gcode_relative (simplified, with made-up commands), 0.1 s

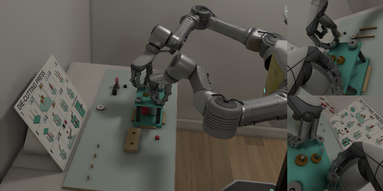R 667 -44 140, -2 -1 -100, 71 70 -2, 20, tips 16 34 134, 26 70 135, 7 69 135, -11 44 68. L 581 76 140, -1 2 -100, -77 64 2, 20, tips 16 -33 134, 26 -70 136, 6 -68 135, -11 -44 68. Base. Camera 562 1414 958, 6 -86 -51, -99 -10 5

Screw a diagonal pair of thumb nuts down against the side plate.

T1 G91 G1 X-0.3 Y0.9 Z0.0 A0.2 B0.0 C-10.5 S4.9
T2 G91 G1 X0.2 Y0.0 Z-0.3 A-0.3 B0.0 C-10.4 S4.4
